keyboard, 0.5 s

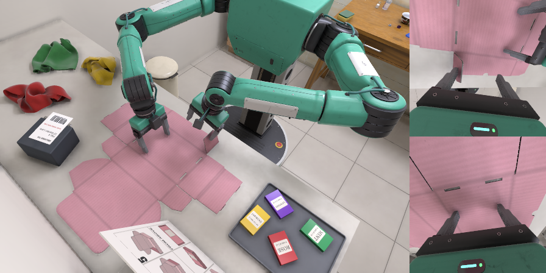R -120 720 528, 19 97 -16, 64 0 77, 92. L 31 661 548, -20 97 16, -76 -26 60, 92. Base. Camera 737, 5 79 61, 100 -6 0

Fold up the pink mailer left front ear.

L> a23 f31 w18 i4 j5 x1
